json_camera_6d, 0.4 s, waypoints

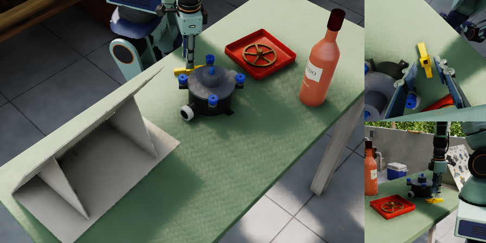R 18 -200 1379, -1 65 76, -17 -75 64, 44. Camera 992, 0 -64 -77
{"arm": {"position": [0.018, -0.200, 1.379], "rotation": [-0.986, 0.125, -0.115, -0.169, -0.748, 0.642], "gripper": 0.044}}

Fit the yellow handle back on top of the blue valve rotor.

{"arm": {"position": [0.023, -0.174, 1.412], "rotation": [-0.988, 0.113, -0.106, -0.155, -0.753, 0.639], "gripper": 0.044}}
